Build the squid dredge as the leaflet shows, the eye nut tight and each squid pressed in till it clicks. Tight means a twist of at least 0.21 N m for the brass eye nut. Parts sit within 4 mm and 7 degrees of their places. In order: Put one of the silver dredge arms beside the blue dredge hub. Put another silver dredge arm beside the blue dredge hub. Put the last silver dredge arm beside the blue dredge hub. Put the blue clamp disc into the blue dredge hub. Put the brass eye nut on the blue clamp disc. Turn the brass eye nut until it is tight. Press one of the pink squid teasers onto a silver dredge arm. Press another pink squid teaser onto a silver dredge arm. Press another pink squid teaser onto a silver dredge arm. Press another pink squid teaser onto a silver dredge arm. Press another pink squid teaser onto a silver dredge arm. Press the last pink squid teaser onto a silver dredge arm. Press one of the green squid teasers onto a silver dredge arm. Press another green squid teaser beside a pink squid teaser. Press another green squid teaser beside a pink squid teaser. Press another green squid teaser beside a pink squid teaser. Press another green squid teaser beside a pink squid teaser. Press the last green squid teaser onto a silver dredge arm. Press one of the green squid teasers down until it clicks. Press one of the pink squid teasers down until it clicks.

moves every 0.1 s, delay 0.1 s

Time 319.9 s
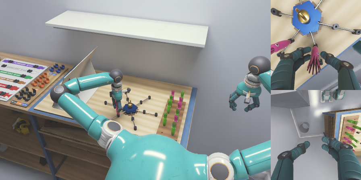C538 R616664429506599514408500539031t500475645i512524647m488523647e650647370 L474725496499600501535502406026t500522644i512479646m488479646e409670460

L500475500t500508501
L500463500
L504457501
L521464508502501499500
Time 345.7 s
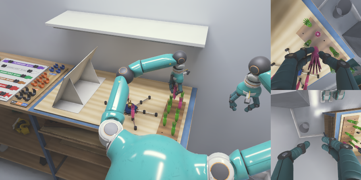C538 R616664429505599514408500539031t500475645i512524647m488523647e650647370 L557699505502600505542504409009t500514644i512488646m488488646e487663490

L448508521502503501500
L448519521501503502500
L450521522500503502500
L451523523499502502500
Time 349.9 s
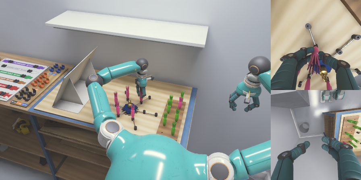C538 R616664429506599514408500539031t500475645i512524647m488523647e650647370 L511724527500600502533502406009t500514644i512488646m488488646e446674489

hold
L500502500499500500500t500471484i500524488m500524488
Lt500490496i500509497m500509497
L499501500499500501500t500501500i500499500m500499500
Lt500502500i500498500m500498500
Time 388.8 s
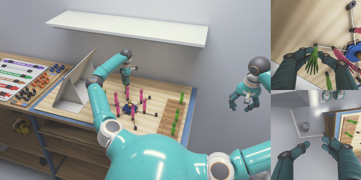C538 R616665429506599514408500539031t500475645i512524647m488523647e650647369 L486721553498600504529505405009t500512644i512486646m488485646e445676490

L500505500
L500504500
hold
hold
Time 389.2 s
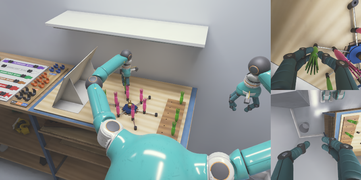C538 R616665429506599514408500539031t500475645i512524647m488523647e650647369 L486723553498600504529505405009t500512644i512486646m488485646e445677490

hold
L499500500
L498500500
L498501500
L499504499
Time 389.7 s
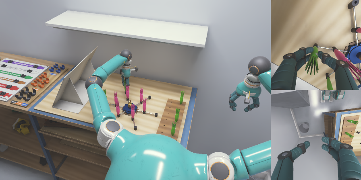C538 R616665429506599514408500539031t500475645i512524647m488523647e650647369 L485723553498600504529505405009t500512644i512486646m488485646e445677490

L500506499
L500506500
L500508500
L499510500
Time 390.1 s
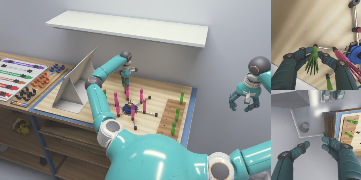C538 R616665429506599514408500538031t500475645i512524647m488523647e650647369 L485724553498600505529505405009t500512644i512486646m488485646e444678490

L499512500
L499514501
L499516501499500501500t500464475i500530484m500531483
L499518500
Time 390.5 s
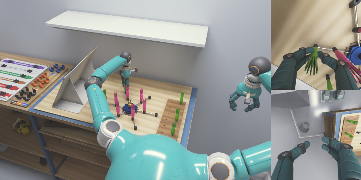C538 R616665428506599514408500539031t500475645i512524647m488523647e650647369 L485725553498600505529506405009t500511644i512486646m488485646e444678489

L499519500
L500502502500500500500
L499502502499500500500
hold
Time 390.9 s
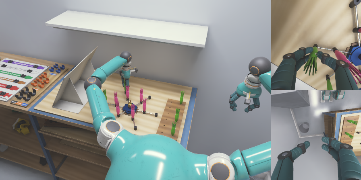C538 R616665428506599514408500539031t500475645i512524647m488523647e650647369 L485725553498600506529507405009t500511643i512485646m488484646e443678489

hold
hold
hold
L499502500499500501500t500468479i500528486m500529486
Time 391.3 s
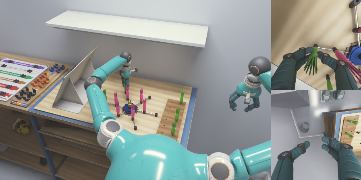C538 R616665429506599514408500539031t500475645i512524647m488523647e650647369 L485725553498600506529506405009t500511643i512485646m488484646e443678489

L499501500t500484492i500513495m500514495
Lt500501500i500500501m500500501
Lt500502500i500499500m500499500
Lt500502500i500498500m500497500
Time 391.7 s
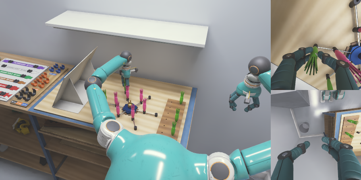C538 R616665429506599514408500539031t500475645i512524647m488523647e650647369 L485724553498600505529506405012t500513644i512484646m488483647e444678489

Lt500503499i500497499m500497499
Lt500503500i500496500m500497500
Lm500497500
L500499500t500505501i500495500m500496500
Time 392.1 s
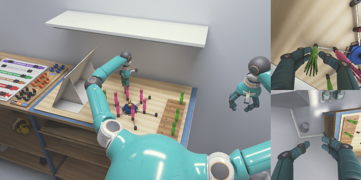C538 R616665429506599514408500539031t500475645i512524647m488523647e650647369 L485725553497600505529505405019t500516643i512481646m488480646e444678489

L500493500503500499500t500512501i500490500m500491500
L500485500506500497500t500513501
L500477499510500496500t500511501i500494501
L500472498513501496500t500508501
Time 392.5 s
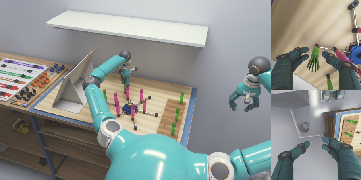C538 R616665429506599514408500539031t500475645i512524647m488523647e650647369 L485720553500599511530511405038t500527645i512472646m488472647e441677488

L500467498515501495500t500504501
L502466495514500495500t500501500
L513475478t500499500
L525486460501500499500
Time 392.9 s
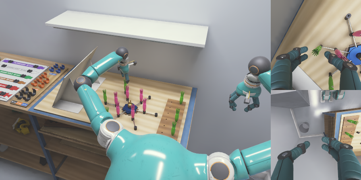C538 R616665429506599514408500538031t500475645i512524647m488523647e650647369 L486706551506595531531528409044t500532645i512471647m488470647e432672482

L532494453497500500500
L535497452495500500500
L538498453495501501500e514492506
L538498453494501501500
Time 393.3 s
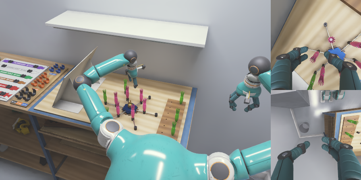C538 R616665429506599514408500539031t500475645i512524647m488523647e650647369 L500704531506596528530525408043t500531645i512471647m488470647e432670482

L538499452494501501500
L537501452494501501500
L535501451494502501500
L533502450494502502500
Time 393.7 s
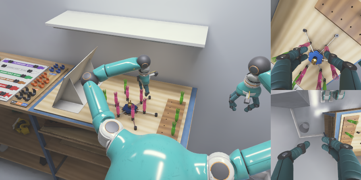C538 R616665429506599514408500539031t500475645i512524647m488523647e650647369 L516704509505598520528518406043t500531645i512471647m488470647e441667486

L532502450494502502500e531492508
L533502450494502501500
L532502449494502501500
L531503449494503501500
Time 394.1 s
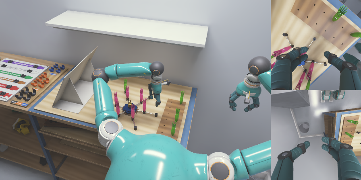C538 R616665429506599514408500539031t500475645i512524647m488523647e650647369 L531705487502599512525511404043t500531645i512471647m488470647e455665490

L531504450494503501500
L531505452494502501500e542494500
L530508458495502501500
L527510465496501501500
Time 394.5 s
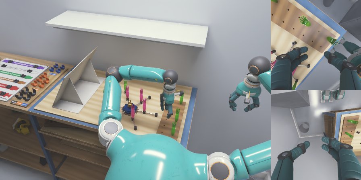C538 R616665429506599514408500539031t500475645i512524647m488523647e650647369 L544706465501600504521504402043t500531645i512471647m488470647e473662491

L522511475496501500500
L516509483
L508506492
hold
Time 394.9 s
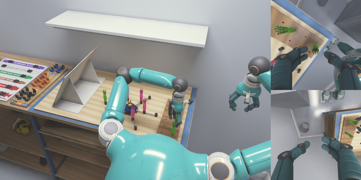C538 R616665429506599514408500539031t500475645i512524647m488523647e650647369 L553711455500600500520500402043t500531645i512471647m488470647e487663490

L500500500499500500500
hold
hold
L500506500t500496500i500505500m500504500
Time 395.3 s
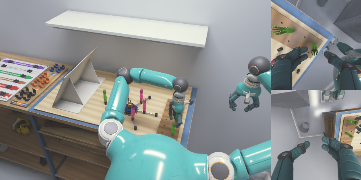C538 R616665429506599514408500538031t500475645i512524647m488523647e650647369 L553711455500600499520499402043t500531645i512471647m488470647e488664490

L499514500t500495500m500505500
L499524500501500500500t500495500i500506500
L499529501t500495500i500506500m500505500
L500527500t500495500i500506500m500505500
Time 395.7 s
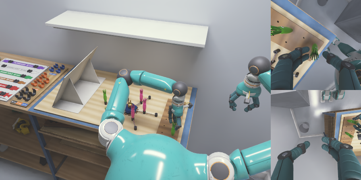C538 R616665429506599514408500539031t500475645i512524647m488523647e650647369 L553718455500600500520500402034t500526645i512476647m488475646e488667491

L500520500t500495500i500506500m500505500e500508502
L500510499t500495500i500506500m500505500
Lt500495500i500506500m500505500
L500500500t500495500i500506500m500505500
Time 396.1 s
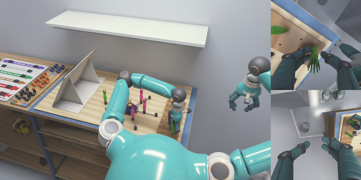C538 R616665429506599514408500539031t500475645i512524647m488523647e650647369 L553726455500600500520500402022t500520645i512483647m488480647e488671492

Lt500495500i500506500m500505500
Lt500495500i500506500m500505500
Lt500501500i500501499m500505500
Lt500492497i500508497m500506498
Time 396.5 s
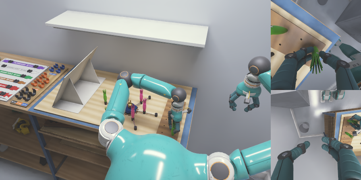C538 R616665429506599514408500539031t500475645i512524647m488523647e650647369 L553725455500600500520500402014t500517646i512487648m488485647e488671492

Lt500476488i500519491m500517492
Lt500464477i500528485m500525486
Lt500470483i500523488m500521489
L500498500m500522490
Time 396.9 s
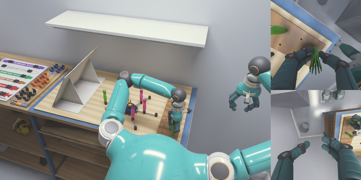C538 R616665429506599514408500539031t500475645i512524647m488523647e650647369 L553726455500600500520500402010t500514644i512489646m488486646e488671492

L500490500t500473485i500523489
L499481500
L494474502
L485471504500499500500
